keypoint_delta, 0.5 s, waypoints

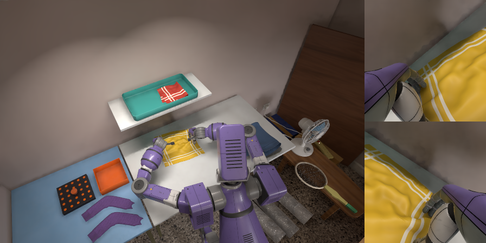R 30 1312 1015, -1 100 2, -35 -3 94, 54, tips 15 12 125, 21 81 125, 4 81 125, -13 82 122. L -199 1307 938, -1 100 2, 35 3 -94, 79, tips 15 1 124, 21 -93 125, 4 -94 125, -12 -94 122. Base. Camera 1329, -3 74 67, 100 3 0

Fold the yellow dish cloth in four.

R500500500498500504502501496t500501499i500500500m500500500r500500500 L500505500501499495499499504t500500500i500500500m500500500r500500500 B500500500
